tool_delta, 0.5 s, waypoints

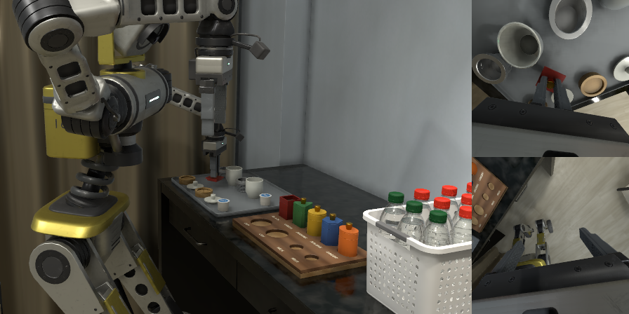R -35 184 1010, 0 100 0, -15 0 -99, 110. L -62 521 1884, 0 100 0, -31 0 -95, 15. Base. Camera 576, 1 24 97, 100 -2 0

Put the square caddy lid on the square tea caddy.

R500500500 L571554451500500516495 B500500500
